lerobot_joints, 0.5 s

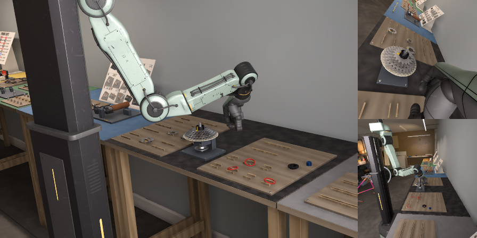R joints 41 16 94 34 -110 -86, 489 -226 108, -4 -8 -100, 56 82 -9, 20, tips 22 28 128, 23 83 129, 8 53 88, -13 48 79. Torso joints 791. Base. Camera -893 -1220 691, 70 65 -29, 66 -75 -8
{"j1.pos": 41.2, "j2.pos": 16.2, "j3.pos": 93.6, "j4.pos": 34.0, "j5.pos": -109.6, "j6.pos": -85.6, "grip.pos": 18, "thumb_x.pos": 21.8, "thumb_y.pos": 28.5, "thumb_z.pos": 128.3, "index_x.pos": 22.7, "index_y.pos": 83.3, "index_z.pos": 129.3, "middle_x.pos": 7.8, "middle_y.pos": 52.7, "middle_z.pos": 88.3, "ring_x.pos": -13.4, "ring_y.pos": 48.4, "ring_z.pos": 78.7, "t1.pos": 791.1, "forward.pos": 0.0, "left.pos": 0.0, "turn_left.pos": 0.0}

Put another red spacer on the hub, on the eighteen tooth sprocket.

{"j1.pos": 52.9, "j2.pos": 7.3, "j3.pos": 100.4, "j4.pos": 28.5, "j5.pos": -103.1, "j6.pos": -87.2, "grip.pos": 23, "thumb_x.pos": 21.7, "thumb_y.pos": 24.5, "thumb_z.pos": 128.3, "index_x.pos": 21.7, "index_y.pos": 88.3, "index_z.pos": 130.3, "middle_x.pos": 8.3, "middle_y.pos": 52.7, "middle_z.pos": 89.4, "ring_x.pos": -13.5, "ring_y.pos": 47.8, "ring_z.pos": 79.9, "t1.pos": 791.2, "forward.pos": 0.0, "left.pos": 0.0, "turn_left.pos": 0.0}
